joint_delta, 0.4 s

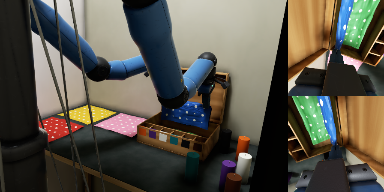R joints 2 29 82 1 -92 -92, 674 -234 193, 33 1 -94, 94 0 33, 2. L joints -26 39 65 -8 -86 -65, 672 -31 192, 33 0 -94, -94 0 -33, 2. Torso joints 760. Base. Camera -409 -519 527, 84 48 -27, 51 -86 4

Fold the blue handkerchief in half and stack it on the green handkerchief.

R497548331497629500498 L516571283499656507498 B500500500
